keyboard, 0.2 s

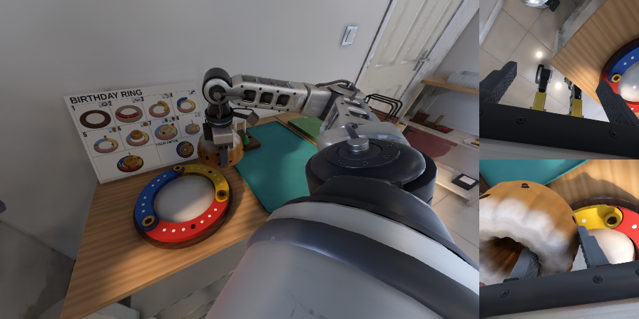R -53 308 389, -2 99 12, 22 12 -97, 50. L -399 203 88, 0 100 0, 58 0 81, 110. Base. Head -54 40. Camera 438, 0 64 77, 100 0 0

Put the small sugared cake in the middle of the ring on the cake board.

R> a29 s35 x11
